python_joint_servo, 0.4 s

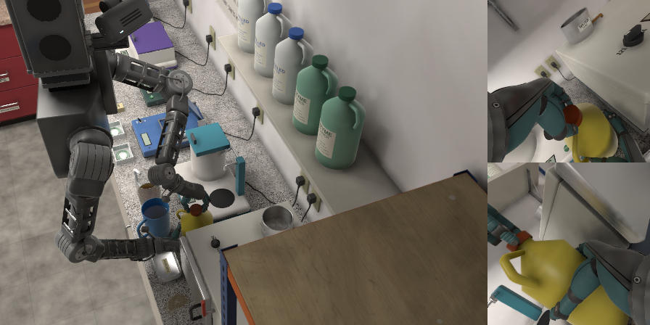R joints -23 9 -31 68 38 53 57, 330 -103 123, 77 63 -7, 63 -77 1, 96, tips 17 -13 122, 21 114 118, 3 113 121, -13 112 118. L joints 67 1 -115 103 -154 89 -64, 340 -104 250, 1 2 -100, -100 2 -1, 37, tips 14 -20 124, 23 -73 125, 5 -72 125, -11 -43 56. Torso joints 709. Base. Camera 210 -1379 1813, 16 68 -72, 98 -21 2
right.servo_j([-0.408, 0.150, -0.536, 1.190, 0.668, 0.917, 1.002])
right.gripper.move(0.096)
right.move_thumb(0.017, -0.013, 0.122)
right.move_index(0.021, 0.114, 0.118)
right.move_middle(0.003, 0.113, 0.121)
right.move_ring(-0.013, 0.112, 0.118)
left.servo_j([1.164, 0.018, -2.008, 1.803, -2.693, 1.560, -1.112])
left.gripper.move(0.037)
left.move_thumb(0.014, -0.020, 0.124)
left.move_index(0.023, -0.073, 0.125)
left.move_middle(0.005, -0.072, 0.125)
left.move_ring(-0.011, -0.043, 0.056)
torso.move(0.709)
base.move(0.000, 0.000, 0.000)

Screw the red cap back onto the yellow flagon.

right.servo_j([-0.409, 0.156, -0.536, 1.194, 0.669, 0.913, 1.005])
right.move_thumb(0.015, 0.037, 0.122)
right.move_index(0.020, 0.089, 0.124)
right.move_middle(0.004, 0.097, 0.123)
right.move_ring(-0.012, 0.106, 0.121)
left.servo_j([1.232, 0.064, -2.059, 1.859, -2.719, 1.376, -1.251])
left.gripper.move(0.022)
left.move_thumb(0.019, -0.071, 0.100)
left.move_index(0.020, -0.043, 0.115)
left.move_middle(0.005, -0.046, 0.114)
left.move_ring(-0.010, -0.043, 0.056)
